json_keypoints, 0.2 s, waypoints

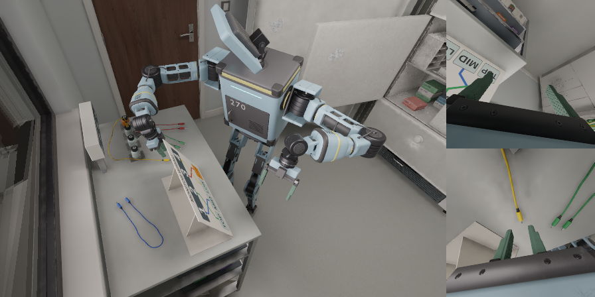R 478 -247 72, -19 29 -94, -82 -58 -1, 32. L 441 339 200, 42 -1 -91, 1 100 -1, 110. Base. Camera 1050 454 1031, -59 -36 -73, -56 83 5
{"right": {"points": [501.1, -281.6, 184.2, 499.0, -232.3, 71.8, 456.9, -262.2, 71.3]}, "left": {"points": [390.2, 340.2, 308.4, 441.0, 404.3, 199.2, 440.3, 274.3, 199.9]}, "base": [0.0, 0.0, 0.000]}

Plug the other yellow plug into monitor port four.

{"right": {"points": [501.0, -281.6, 154.2, 499.0, -232.3, 41.8, 456.9, -262.2, 41.3]}, "left": {"points": [391.0, 339.9, 308.9, 441.1, 404.4, 199.5, 440.4, 274.4, 199.8]}, "base": [-0.2, -0.3, 0.000]}
